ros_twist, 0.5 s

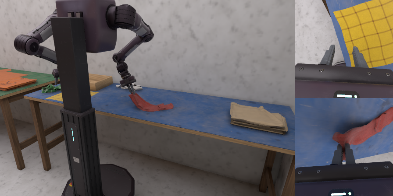R 329 -103 97, -10 -48 -87, 39 -82 41, 7. L 130 422 156, 8 46 -88, 94 -32 -8, 43. Base. Camera -869 -831 576, 84 43 -35, 45 -89 0

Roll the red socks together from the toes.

right_twist: {linear: {x: 0.009, y: 0.090, z: -0.079}, angular: {x: -0.06, y: -0.14, z: -0.42}}
right_gripper: {position: 0.005}
left_twist: {linear: {x: 0.000, y: 0.001, z: 0.000}, angular: {x: 0.00, y: 0.00, z: 0.00}}
left_gripper: {position: 0.043}
cmd_vel: {linear: {x: 0.000, y: 0.000}, angular: {z: 0.000}}
